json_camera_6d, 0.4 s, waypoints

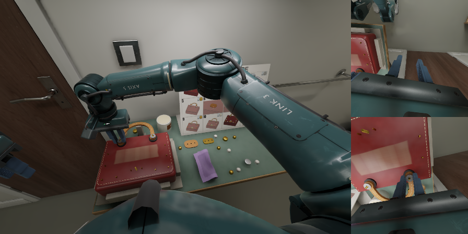R -207 82 452, 0 73 68, -98 13 -13, 18. L -393 138 304, -1 73 69, -100 1 -2, 39. Base. Head -10 43. Camera 481, 0 -73 -68
{"right": {"position": [-0.207, 0.082, 0.452], "rotation": [0.184, 0.668, -0.721, -0.983, 0.129, -0.132], "gripper": 0.018}, "left": {"position": [-0.393, 0.138, 0.304], "rotation": [0.018, 0.686, -0.728, -1.000, 0.007, -0.017], "gripper": 0.039}, "base": [0.000, 0.000, 0.000], "head": [-0.176, 0.751]}

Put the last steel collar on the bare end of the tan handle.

{"right": {"position": [-0.207, 0.085, 0.455], "rotation": [0.184, 0.669, -0.720, -0.983, 0.129, -0.132], "gripper": 0.000}, "left": {"position": [-0.393, 0.138, 0.305], "rotation": [0.018, 0.686, -0.728, -1.000, 0.007, -0.017], "gripper": 0.039}, "base": [0.000, 0.000, 0.000], "head": [-0.176, 0.750]}
